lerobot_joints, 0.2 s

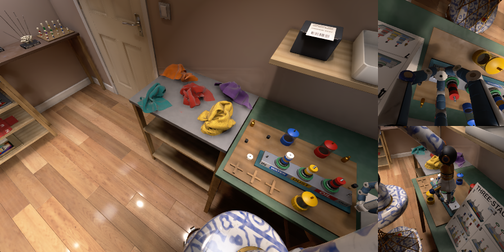R joints 13 16 -21 111 7 54 -117, 408 -211 127, 0 0 -100, 17 98 0, 20, tips 0 -18 146, 16 9 145, -17 9 146. Torso joints 464. Base. Camera 4 192 682, 53 34 -78, 54 -84 0
{"j1.pos": 13.0, "j2.pos": 16.2, "j3.pos": -21.1, "j4.pos": 110.8, "j5.pos": 6.9, "j6.pos": 54.2, "j7.pos": -117.3, "grip.pos": 14, "thumb_x.pos": 0.0, "thumb_y.pos": -17.6, "thumb_z.pos": 145.7, "index_x.pos": 15.9, "index_y.pos": 9.0, "index_z.pos": 145.4, "middle_x.pos": -16.5, "middle_y.pos": 9.2, "middle_z.pos": 145.8, "t1.pos": 463.6, "forward.pos": 0.0, "left.pos": 0.0, "turn_left.pos": 0.0}

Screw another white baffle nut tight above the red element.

{"j1.pos": 14.3, "j2.pos": 14.6, "j3.pos": -16.3, "j4.pos": 106.0, "j5.pos": 4.7, "j6.pos": 60.4, "j7.pos": -136.3, "grip.pos": 4, "thumb_x.pos": 0.0, "thumb_y.pos": -8.8, "thumb_z.pos": 141.1, "index_x.pos": 4.8, "index_y.pos": 3.0, "index_z.pos": 140.2, "middle_x.pos": -4.2, "middle_y.pos": 1.9, "middle_z.pos": 139.2, "t1.pos": 463.5, "forward.pos": 0.0, "left.pos": 0.0, "turn_left.pos": 0.0}
